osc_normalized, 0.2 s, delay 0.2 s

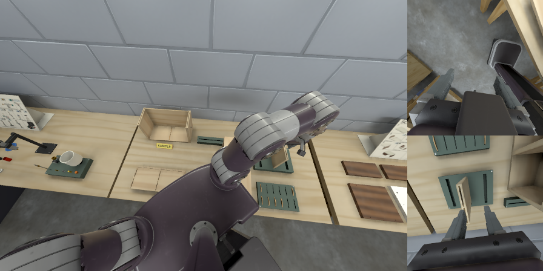R 8 -603 1046, 7 -5 -100, 60 80 1, 42. L 103 462 1080, 0 0 -100, 1 -100 0, 94. Base. Head -34 60. Camera -7 -39 1738, 41 -28 -87, -57 -82 0

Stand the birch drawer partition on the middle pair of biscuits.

[-0.019, -0.012, -0.077, 0.001, 0.000, -0.005, 0.11, 0.000, 0.000, 0.000, 0.000, 0.000, 0.000, -1.00, 0.000, 0.000, 0.000, 0.000, 0.000]
